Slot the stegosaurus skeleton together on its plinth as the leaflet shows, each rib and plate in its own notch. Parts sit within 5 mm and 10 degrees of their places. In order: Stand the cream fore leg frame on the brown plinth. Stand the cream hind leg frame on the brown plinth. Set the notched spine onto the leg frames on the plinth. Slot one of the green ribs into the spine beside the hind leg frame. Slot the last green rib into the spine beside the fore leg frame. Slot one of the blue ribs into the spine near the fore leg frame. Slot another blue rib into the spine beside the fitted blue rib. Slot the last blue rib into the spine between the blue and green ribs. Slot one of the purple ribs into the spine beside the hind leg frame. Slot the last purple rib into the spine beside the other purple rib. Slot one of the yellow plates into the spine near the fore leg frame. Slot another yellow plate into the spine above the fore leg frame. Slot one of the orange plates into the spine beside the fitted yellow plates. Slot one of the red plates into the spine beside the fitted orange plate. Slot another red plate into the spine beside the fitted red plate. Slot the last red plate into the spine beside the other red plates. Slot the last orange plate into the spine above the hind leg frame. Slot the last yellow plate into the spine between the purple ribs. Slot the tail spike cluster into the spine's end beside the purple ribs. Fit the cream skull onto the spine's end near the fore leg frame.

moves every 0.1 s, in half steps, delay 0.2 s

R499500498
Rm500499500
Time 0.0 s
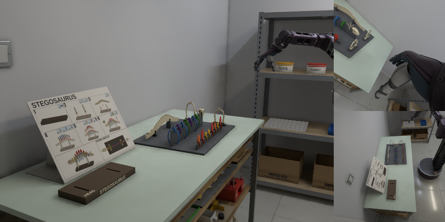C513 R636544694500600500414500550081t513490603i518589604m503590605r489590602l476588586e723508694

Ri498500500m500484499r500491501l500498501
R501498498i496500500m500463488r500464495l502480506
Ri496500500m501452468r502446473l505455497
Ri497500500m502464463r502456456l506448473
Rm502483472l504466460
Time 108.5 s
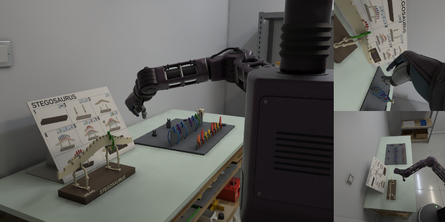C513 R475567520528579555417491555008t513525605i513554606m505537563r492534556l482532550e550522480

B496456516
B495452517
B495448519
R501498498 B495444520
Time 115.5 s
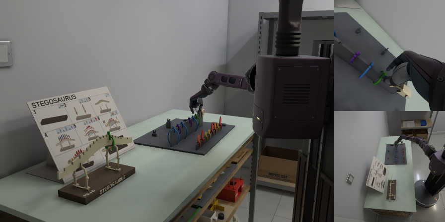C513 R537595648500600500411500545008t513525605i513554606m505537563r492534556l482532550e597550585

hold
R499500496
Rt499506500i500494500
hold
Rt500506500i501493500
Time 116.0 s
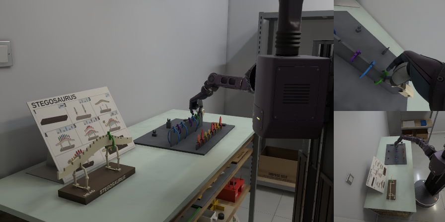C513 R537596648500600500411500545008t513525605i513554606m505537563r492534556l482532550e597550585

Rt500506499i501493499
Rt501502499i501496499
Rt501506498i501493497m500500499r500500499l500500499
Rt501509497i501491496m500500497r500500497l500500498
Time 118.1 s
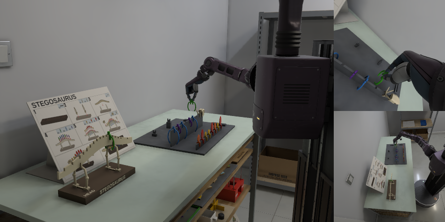C513 R529574642500600500411500545000t512531604i513547606m505538554r492535549l482534544e596546586

R409462428
R408466426
R410470425
R409472420498502499500
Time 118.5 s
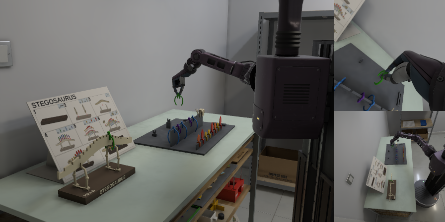C513 R509565628500600500411500546000t512531604i513547606m505538554r491535548l482535544e587538589

R412474417
R416476414
R418478412499500502500
R420480411499502502500
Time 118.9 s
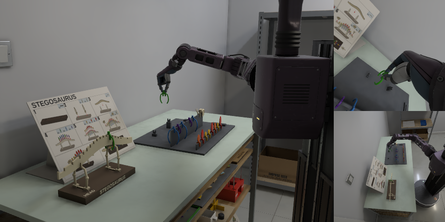C513 R492559612501600499412501547000t512531604i513547606m505538554r491535548l482535544e576531590

R421482409
R424484406e431458485
R427486403
R430484401500502500500
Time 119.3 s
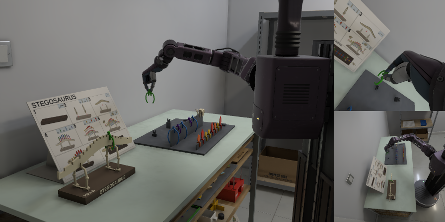C513 R476556594501600499412501548000t512531604i513547606m505538554r491535548l482535544e563524588

R435488399500502500500
R437490397
R440490394e428470461
R443492393499502502500e428468455
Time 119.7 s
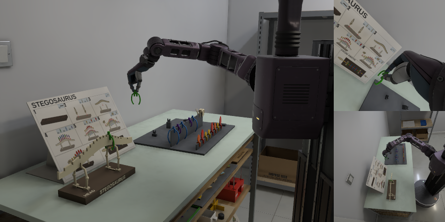C513 R464554577501600499413501549000t512531604i513547606m505538554r491535548l482535544e552518584

R445492391e428460447
R448494388e431458439
R454494390500502500500e434466436
R457498387e436470430
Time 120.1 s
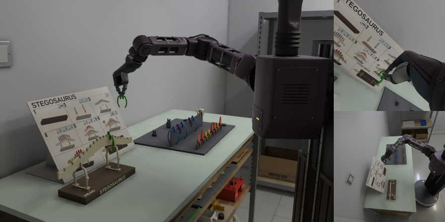C513 R453553557500600499413501550000t512531604i513547606m505538554r491535548l482535544e537512575

R460500385e438470423
R463502382e441476419
R467504383499502502500e445488419
R471506382e449488413
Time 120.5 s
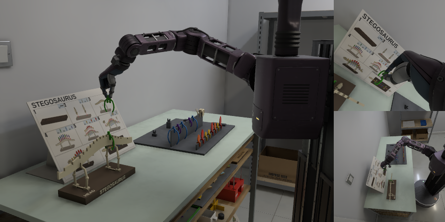C513 R443553532501600499414501551000t512531604i513547606m505538554r491535548l482535544e521504556

R473510381e455486407
R476512380e456494403
R479520383500502500500e460508404
R483526384
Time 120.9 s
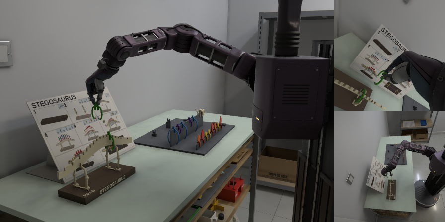C513 R438555512500600499414501551000t512531604i513547606m505538554r491535548l482535544e514502543

R488538388
R490550395
R493562419
R498570445
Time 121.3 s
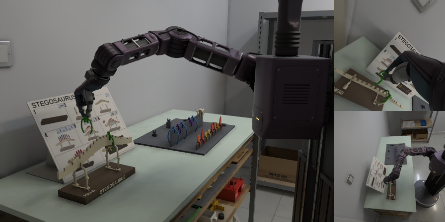C513 R434561489501600499415501552000t512531604i513547606m505538554r491535548l482535544e506505524

R500566473
R502552488
R501536496
R502522499
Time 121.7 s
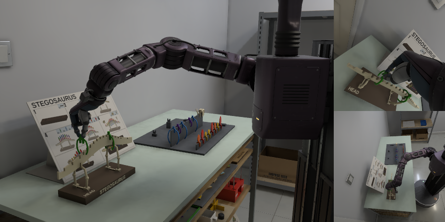C513 R433575480501600499415501552000t512531604i513547606m505538554r491535548l482535544e502515514

R502512499
R502504499500502500500t502508498r500501500
hold
hold
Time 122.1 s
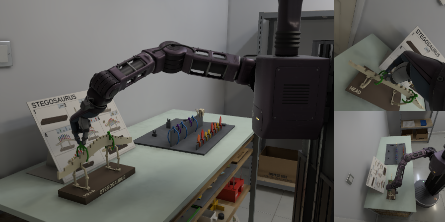C513 R433578479500600499415501552000t512531604i513547606m505538554r491535548l482535544e502517514

hold
hold
R502500501
R504500501
hold
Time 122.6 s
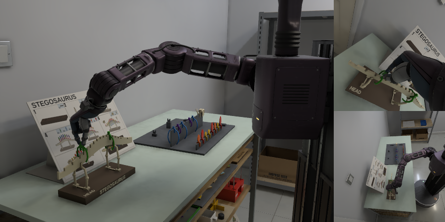C513 R433578479500600499415501553000t513531605i513547606m505538554r491536548l482535544e502517513

hold
R502498499
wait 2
R502500499499496502500
R502504499501494504500
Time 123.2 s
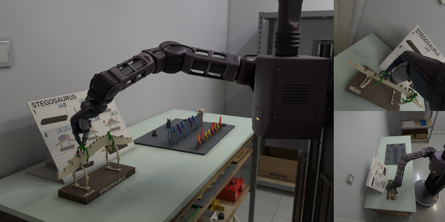C513 R434578480500600499415501553000t513531605i513547606m505538554r491536548l482535544e502517514

R502506499
R502508499
R502510499
R502510499
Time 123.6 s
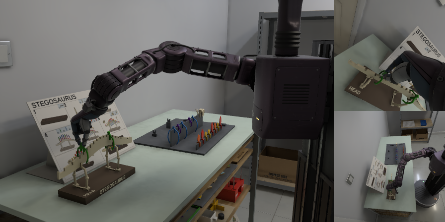C513 R434580480499600499414499551000t513531605i513547606m505538554r491536548l482535544e502517515

R502508499
R502508499
R502508499
R502508499
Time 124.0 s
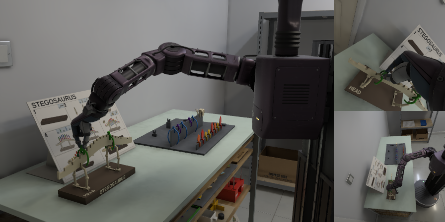C513 R434582480499600499414499551000t513531605i513547606m505538554r491536548l482535544e501519515

R501508498
R501508496
R503506497
R502504499
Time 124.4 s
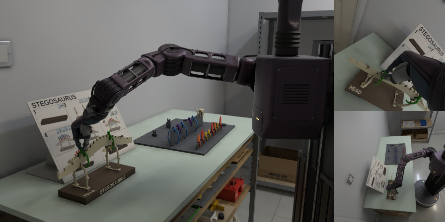C513 R434584480499600499414499551000t513531605i513547606m505538554r491536548l482535544e501520515

hold
hold
R502500499
hold
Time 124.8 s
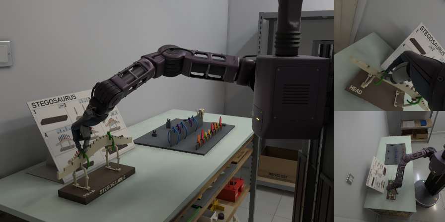C513 R434584480499600499414499551000t513531605i513547606m505538554r491536548l482535544e501520515

hold
Rt500504499i501496499
Rt500500501i500499500
Rt500498500i500502500
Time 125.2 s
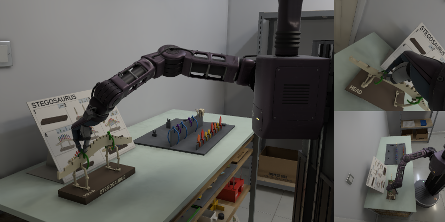C513 R434584480499600499414499551000t513531605i513547606m505538554r491536548l482534544e501520515

Rt500496500i499504500
Rt500494499i499507499m500500502r500500501l500500501
Rm500499503l500500503
Rt500497500r500497503l500499502
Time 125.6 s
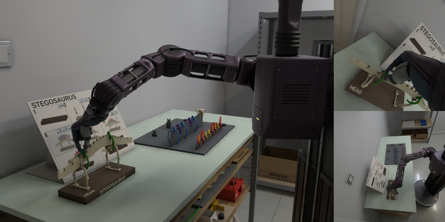C513 R434584480499600499414499551005t513527605i513551606m505538555r491536549l482535544e501520515

Ri500501500m500498504r500498504l501498503
Rr500500502l501499503
Rt500501500m500499503r500500502l501499502
Rm500500502r500500502
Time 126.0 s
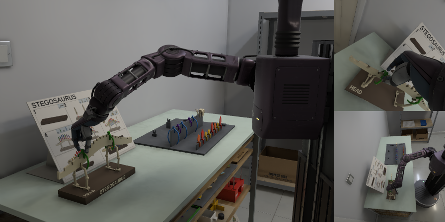C513 R434584480499600499414499551009t512524605i513554605m505536559r491534552l482533547e501520515

Rr500499503l500500502
Rm500501501r500500502
Rm500501501
R501494498
R502486499
R504464501m500500501
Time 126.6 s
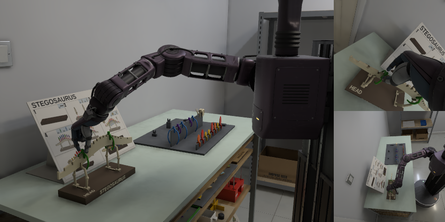C513 R434584480499600499414499551008t513525605i513554605m506536562r492534555l482533550e501520515

R510446509e509462517
R525440535500498500500e517446547
R546448562
R562464586
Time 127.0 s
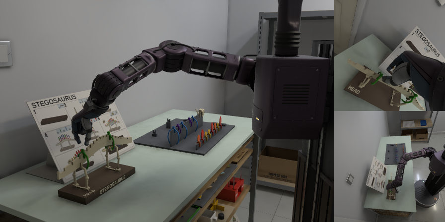C513 R435576482498600499413499550008t513525605i513554605m506536562r492534555l482533550e503514519

R568478598
R569492603501498498500e548470609
R570498601
R570502599
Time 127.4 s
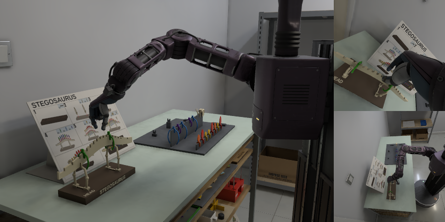C513 R446571498498600499413499550008t513525605i513554605m506536562r492534555l482533550e508507534

R572504599
R572508599501498498500e573502597
R572508601
R572510601
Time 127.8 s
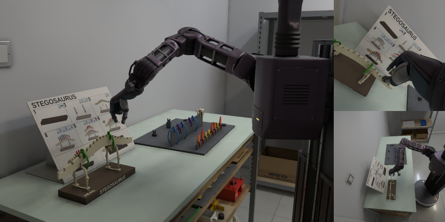C513 R461571520498600499413499549008t513525605i513554605m506536562r492534555l482533550e523505559

R570512599501498498500
R570514599
R570514599
R570516599502500499500e616576567
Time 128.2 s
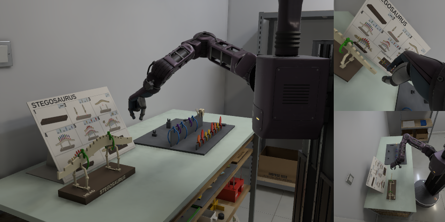C513 R473573538499600499412500547008t513525605i513554605m506536562r492534555l482533550e536508573

R568516598502498499500e623590556
R568520598e627594543
R569520596
R568524598
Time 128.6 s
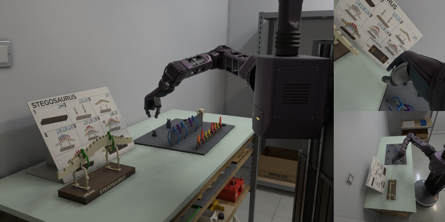C513 R486577558499600499411500546008t513525605i513554605m506536562r492534555l482533550e559522587

R567526596
R559530587501498498500
R551530574
R534532552
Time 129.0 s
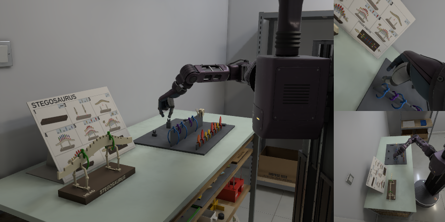C513 R501582579500600499411500546008t513525605i513554605m506536562r492534555l482533550e587540589

R522534532
R510530514
R503522503
R501512498
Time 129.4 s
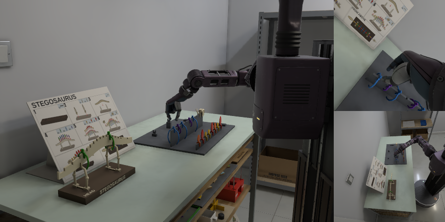C513 R506588587500600499411500545008t513525605i513554605m506536562r492534555l482533550e594543587

R499506498
hold
hold
hold
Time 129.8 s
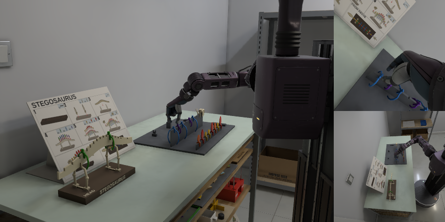C513 R507591588500600499411500545008t513525605i513554605m506536562r492534555l482533550e595543587

hold
R499500498
R497500497
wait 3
R499506498
R499516498
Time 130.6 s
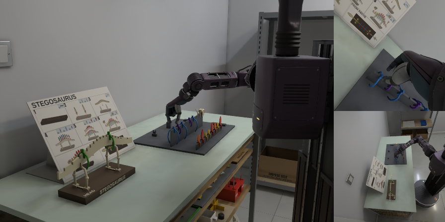C513 R506591587500600499411500545008t513525605i513554605m506536562r492534555l482533550e594543587

R501524498
R501526498
R501520498e499490502
R499512498e495486503
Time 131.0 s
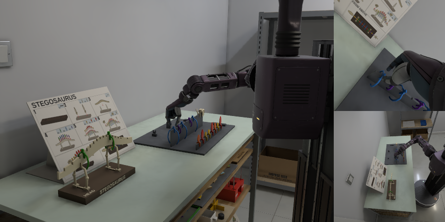C513 R506594587500600499411500545008t513525605i513554605m506536562r492534555l482533550e594543587

hold
hold
hold
Rt500506500i500496501
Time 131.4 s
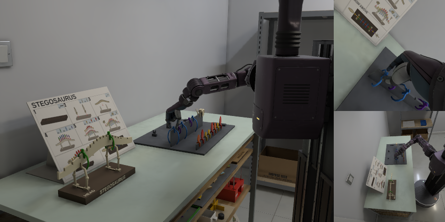C513 R506596587500600499411500545008t513525605i513554605m506536562r492534555l482533550e593541588

hold
Rt500506500i500495500
Rt500506500i501492500
Rt500506500
Rt500503499i501496499
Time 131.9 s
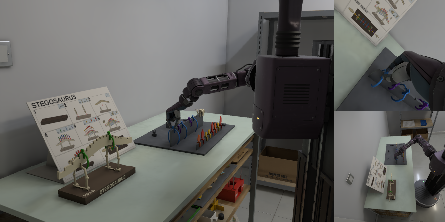C513 R506596587500600499411500545000t513530605i513549606m506536563r492534555l482533550e593541588

Rt501507497i502493497m500500499r500500499l500500499
Rt501510496i501492497m500500497r500500497l500500498
Rt501511496i501494497
Rt501510497i500495497m500500497l501500498
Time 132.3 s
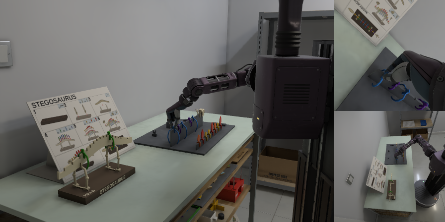C513 R506596587500600499411500545000t513530605i514546606m506536561r492534554l482533549e593541588

Ri501495497m500500497r500500498l501501498
hold
hold
Ri501492497m500500497r500500498l500500498
